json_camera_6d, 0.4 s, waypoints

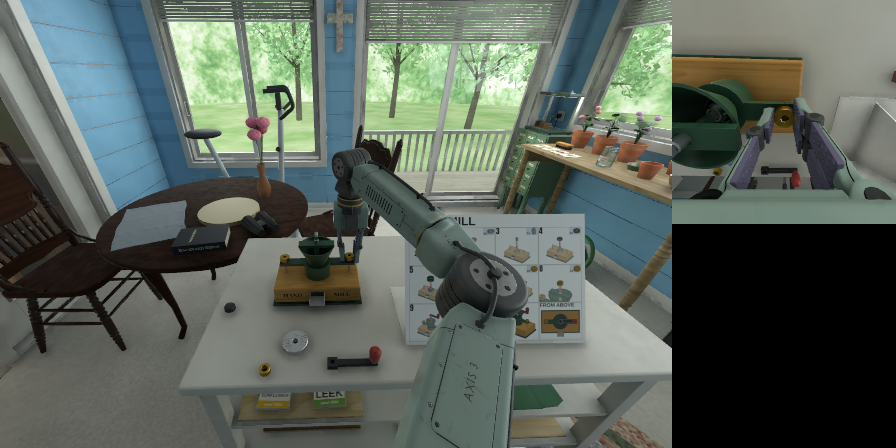R 36 80 718, 0 87 49, 100 -3 4, 24. Base. Camera 551, 0 -87 -50
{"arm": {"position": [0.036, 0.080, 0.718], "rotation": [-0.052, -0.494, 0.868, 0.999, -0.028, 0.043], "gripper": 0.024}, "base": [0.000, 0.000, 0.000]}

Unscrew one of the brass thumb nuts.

{"arm": {"position": [0.036, 0.080, 0.718], "rotation": [-0.077, -0.493, 0.867, 0.997, -0.041, 0.066], "gripper": 0.034}, "base": [0.000, 0.000, 0.000]}
